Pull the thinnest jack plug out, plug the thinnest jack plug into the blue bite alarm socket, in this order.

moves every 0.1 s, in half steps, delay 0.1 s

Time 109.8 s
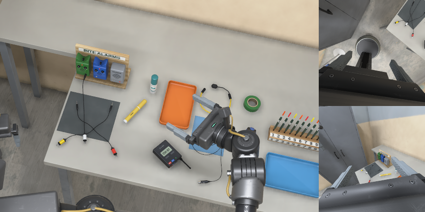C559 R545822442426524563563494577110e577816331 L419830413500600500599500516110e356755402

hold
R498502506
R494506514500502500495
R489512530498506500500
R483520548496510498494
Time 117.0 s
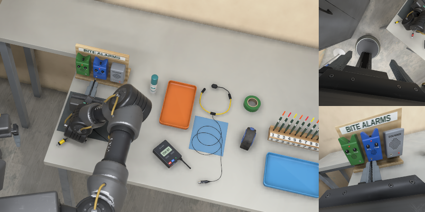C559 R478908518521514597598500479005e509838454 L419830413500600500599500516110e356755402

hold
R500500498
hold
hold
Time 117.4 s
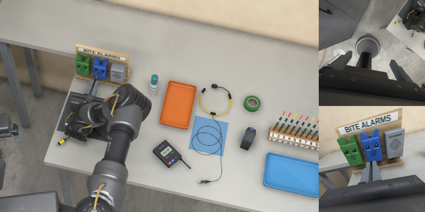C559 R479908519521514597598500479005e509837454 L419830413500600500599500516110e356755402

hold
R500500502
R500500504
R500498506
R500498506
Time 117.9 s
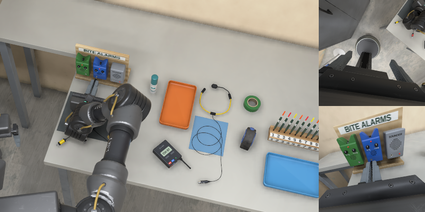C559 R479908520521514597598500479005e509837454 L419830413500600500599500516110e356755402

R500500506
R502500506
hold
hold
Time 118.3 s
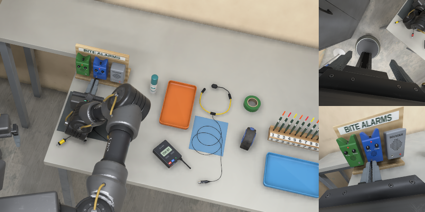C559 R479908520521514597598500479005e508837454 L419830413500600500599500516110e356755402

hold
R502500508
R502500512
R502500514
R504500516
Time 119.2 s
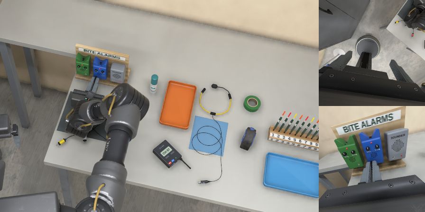C559 R479908522521514597598500479005e508837454 L419830412500600500599500516110e356755402

R502500506
R502500502
R500500500
R500500498
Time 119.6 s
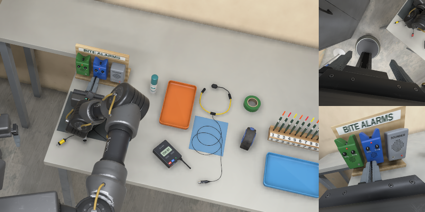C559 R479908522521514597598500479005e508837454 L419830413500600500599500516110e356755402

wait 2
R500500498500500500516
hold
R500500500
hold
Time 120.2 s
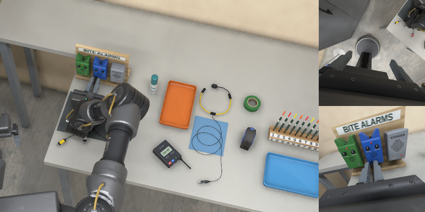C559 R479908522521514597598500479021e508837454 L419830413500600500599500516110e356755402

R498496496500500500505
R498488486
R497474470500500500515
R497454452
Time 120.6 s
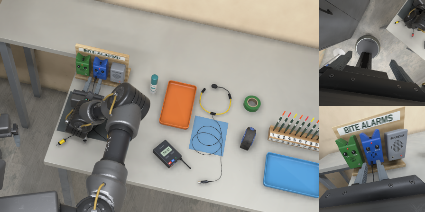C559 R479907521521514597598500479026e509836454 L419830413500600500599500516110e356755402

R496438438500500500519
R500426432
R504430440
R505446456
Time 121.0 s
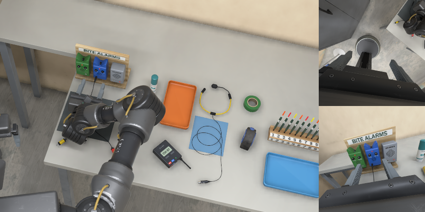C559 R478894508521514597598500479059e526835449 L419830413500600500599500516110e356755402

R501466474
hold
R500496498 L498500500
R500500500
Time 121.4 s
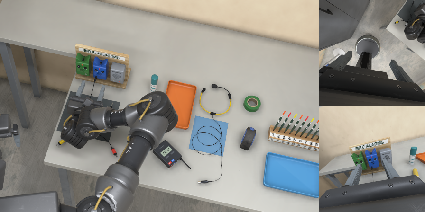C559 R479888503521514597598500479059e529836447 L419830413500600500599500516110e356755402

hold
hold
hold
hold
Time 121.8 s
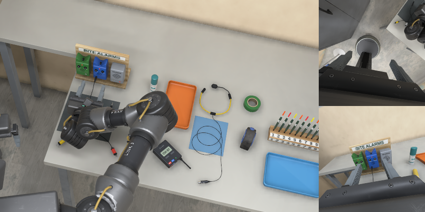C559 R479888503521514597598500479059e529836447 L419830413500600500599500516110e356755402

hold
hold
hold
hold
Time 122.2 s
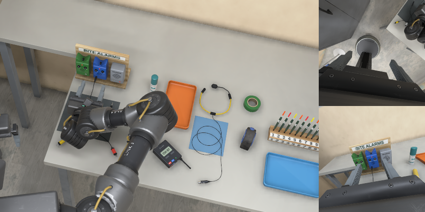C559 R479888503521514597598500479059e529836447 L419830413500600500599500516110e356755402

done
